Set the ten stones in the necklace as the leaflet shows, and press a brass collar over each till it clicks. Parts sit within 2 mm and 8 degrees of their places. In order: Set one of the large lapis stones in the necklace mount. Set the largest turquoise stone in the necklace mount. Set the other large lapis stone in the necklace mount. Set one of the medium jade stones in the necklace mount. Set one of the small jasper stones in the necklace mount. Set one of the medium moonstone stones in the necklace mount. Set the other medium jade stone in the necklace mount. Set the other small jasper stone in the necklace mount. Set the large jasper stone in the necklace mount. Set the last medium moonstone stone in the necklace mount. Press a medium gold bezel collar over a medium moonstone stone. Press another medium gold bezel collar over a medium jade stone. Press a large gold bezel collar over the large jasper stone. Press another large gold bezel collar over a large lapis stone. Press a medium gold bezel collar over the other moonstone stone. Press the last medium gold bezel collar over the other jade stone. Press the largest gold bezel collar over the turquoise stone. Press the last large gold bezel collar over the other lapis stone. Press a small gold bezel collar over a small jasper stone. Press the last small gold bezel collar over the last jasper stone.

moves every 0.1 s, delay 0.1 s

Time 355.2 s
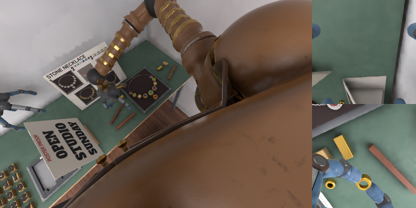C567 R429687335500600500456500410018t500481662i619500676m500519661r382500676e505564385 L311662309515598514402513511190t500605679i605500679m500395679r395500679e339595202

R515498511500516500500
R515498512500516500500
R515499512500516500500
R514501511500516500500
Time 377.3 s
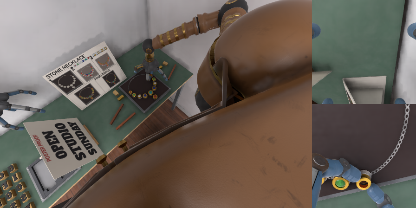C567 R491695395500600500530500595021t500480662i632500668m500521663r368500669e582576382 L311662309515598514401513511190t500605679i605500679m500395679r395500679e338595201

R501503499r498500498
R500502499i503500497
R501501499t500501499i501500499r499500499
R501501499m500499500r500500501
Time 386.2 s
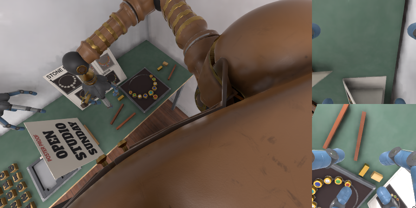C567 R427653323500600501444500583084t500444679i549500679m500548679r453500679e509559386 L311662309515598514402513511190t500605679i605500679m500395679r395500679e339595202

R474484468499484500500t500503499i492500498m500492498r508500498e461493483
R473483468499484501500t500511496i479500493m500479493r520500493e463494482
R473483469500483501500t500502499i497500499m500498499r502500499e464495481
R473483468500483501500t500511497i490500496m500490496r510500496e464496479
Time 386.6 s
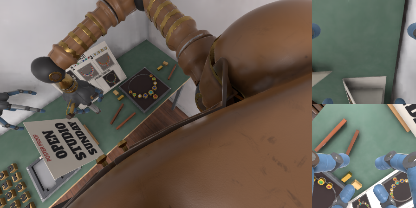C567 R414645309500600500425500566058t500456677i534500675m500534675r466500675e492555379 L311662309515598514402513511190t500605679i605500679m500395679r395500679e339595202

R473482467500484500500t500498503i511500504m500511504r489500504e465497478
R473481466500484500500t500498502e464497475
R471482465500483501500e465496473
R471483464500484501500i504500501e466496471
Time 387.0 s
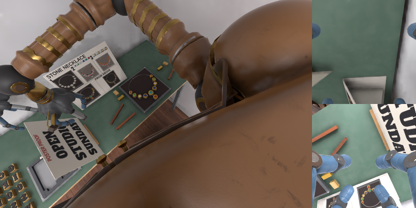C567 R401638294501600500410500544066t500456679i542500679m500542679r458500678e475553368 L311662310515598514402513511190t500605679i605500679m500395679r395500679e339595202

R470483464500485501500t500499500e467497469
R469485464499485501500e467497466
R469487463500486500500
R470491462500487501500
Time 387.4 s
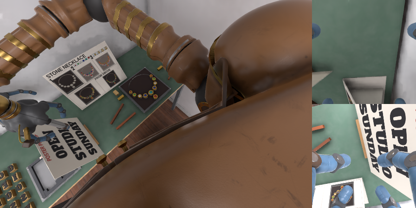C567 R386630278501600500402501521069t500455679i544500679m500544679r456500679e460550355 L311662310515598514402513511190t500605679i605500679m500395679r395500679e339595202

R470496462500488501500e471504461
R472501466500490501500e474505462
R476504471500493502500e479508467
R484505480500495502500e485508475
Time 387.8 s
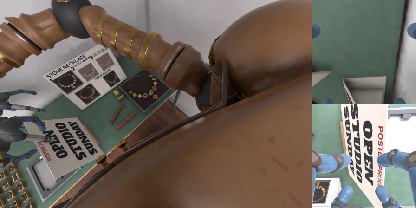C567 R374629264501600500400501505069t500455679i545500679m500544679r456500679e447551337 L311662310515598514402513511190t500605679i605500679m500395679r395500679e339595202

R491504488e491505484
R497502495e495504492
hold
hold
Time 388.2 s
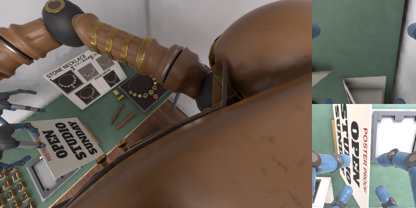C567 R368631257500600500400500501069t500455679i545500679m500544679r456500679e443553330 L312662310515598514402513511190t500605679i605500679m500395679r395500679e339595202

hold
R501509500500498500500i499500500m500499500r501500500
R501519500499497500500t500502500i497500500m500498500r502500500
R502523500i496500499m500496499r504500499
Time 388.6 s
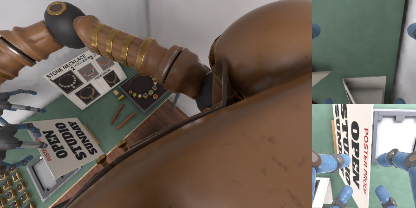C567 R368634257500600500400500499069t500455679i544500679m500544679r456500679e442554330 L311662310515598514402513511190t500605679i605500679m500395679r395500679e339595202

R503523501500499501500t500506498i491500497m500491497r508500497
R503521501t500504500i497500500m500496500r504500500e499512499
R503518500t500501500i499500500m500499500r501500500e499509499
R503514500t500503499i495500499m500496499r504500499e499508498
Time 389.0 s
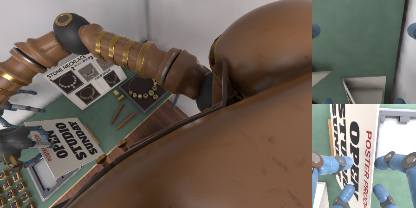C567 R369645258500600500400500498058t500460678i538500678m500538678r462500678e443561331 L311662310515598514402513511190t500605679i605500679m500395679r395500679e339595202

R503510501t500503501i497500501m500498501r502500501e498506498
R502503500i498500501r502500501e500504499
Rt500502501
R502499500t500503499i495500499m500495499r505500499
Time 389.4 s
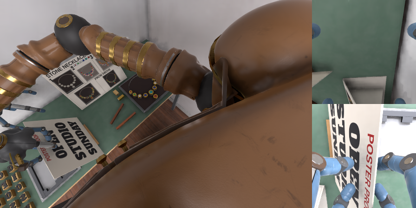C567 R369648258500600500400500498054t500463679i536500679m500536679r464500679e443562331 L312661310515598514402513511190t500605679i605500679m500395679r395500679e339595202

Rt500503500i497500500m500497500r502500500
Rt500504500i496500500m500495500r504500500
Rt500504501i496500501m500496501r503500501
Rt500505500i496500500m500495500r504500500
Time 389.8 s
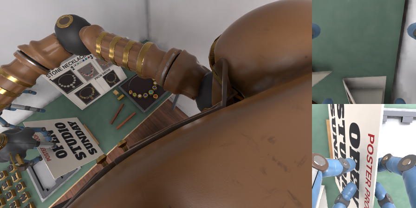C567 R369648258500600500400500498045t500467679i532500679m500532679r467500679e443562331 L311661310515598514402513511190t500605679i605500679m500395679r395500679e339595202

Rt500505500i495500500m500494500r505500500
Rt500505500i495500500m500494500r505500500
Rt500505500i495500500m500494500r505500500
Rt500505500i495500500m500494500r505500500
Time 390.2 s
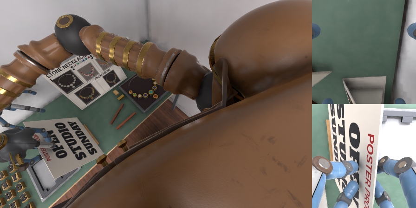C567 R369648258500600500400500498034t500473679i527500679m500526679r472500679e443562331 L311661310515598514402513511190t500605679i605500679m500395679r395500679e339595202

Rt500505500i494500500m500494500r505500500
Rt500505500i495500500m500494500r505500500
Rt500505500i494500500m500494500r505500500
Rt500505500i494500500m500493500r501500500
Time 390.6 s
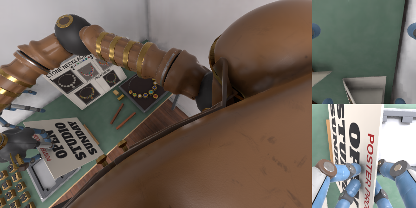C567 R369648258500600500400500498021t500479679i521500679m500520680r477500679e443562331 L311661310515598514402513511190t500605679i605500679m500395679r395500679e339595202

Rt500505499i494500499m500493499r500500499
Rt500505500i494500499m500493499
Rt500502499i497500499m500496498r504500499
Rt500505497i493499496m499492495r509500497
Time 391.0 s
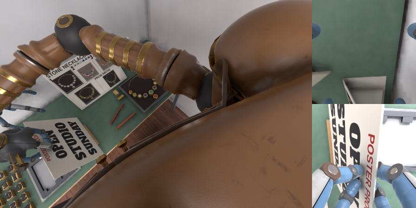C567 R369648258500600500400500497010t500484680i516501680m501514680r479500679e443562331 L311661310515598514402513511190t500605679i605500679m500395679r395500679e339595202

Rt500509494i488499492m499487491r513500494
Rt500510494i487499492m499486492r513501493
Rt500506497i492498496m499490495r507503497
Rt500506497i492497496r504505498
